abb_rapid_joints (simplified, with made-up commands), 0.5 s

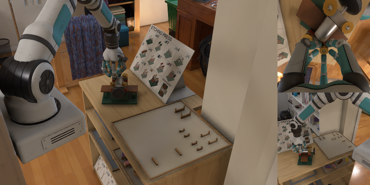R joints -34 53 81 0 46 -92, 580 347 124, 0 0 -100, -59 81 0, 32, tips 0 -24 146, 23 -7 147, 14 20 147, -14 20 146, -23 -7 147. Torso joints 742. Base. Camera -127 -704 842, 53 64 -55, 77 -64 -1
MoveAbsJ [-33.7,53.0,81.0,-0.1,46.1,-92.3], v10, fine, tool0;
g_MoveTo 32.0;
Set_thumb [0.0,-24.0,146.2];
Set_index [23.1,-7.4,146.9];
Set_middle [13.8,19.7,146.8];
Set_ring [-13.9,19.6,146.3];
Set_little [-22.5,-7.3,146.8];
Set_torso [742.1];
Set_base [0.0,0.0,0.0];

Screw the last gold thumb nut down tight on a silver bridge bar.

MoveAbsJ [-33.7,52.9,81.0,0.0,46.1,-152.0], v10, fine, tool0;
g_MoveTo 32.4;
Set_thumb [0.0,-23.8,146.2];
Set_index [23.0,-6.8,147.0];
Set_middle [14.3,19.3,146.5];
Set_ring [-13.8,20.4,147.1];
Set_little [-22.8,-6.9,146.8];
Set_base [-0.1,-0.1,0.0];
